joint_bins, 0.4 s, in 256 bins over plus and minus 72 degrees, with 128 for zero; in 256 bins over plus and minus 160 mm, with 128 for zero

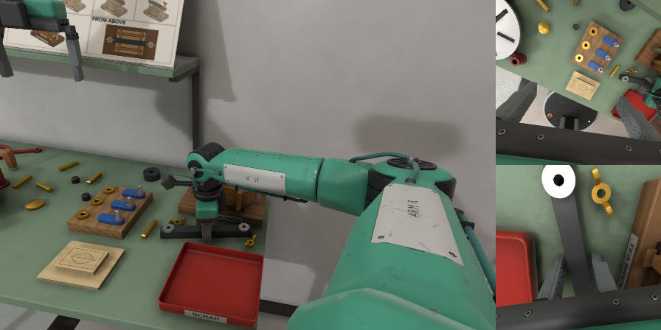R joints 76 46 -94 94 -101 78 -38, 609 -264 12, 0 -1 -100, 100 -5 0, 36. L joints 114 13 -100 64 113 -96 51, 684 46 373, 0 0 -100, 0 -100 0, 110. Torso joints 598. Camera 119 -240 503, 84 -19 -50, -17 -98 10

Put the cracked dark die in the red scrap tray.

131 129 130 130 131 132 129 83 128 128 128 128 128 128 128 255 128
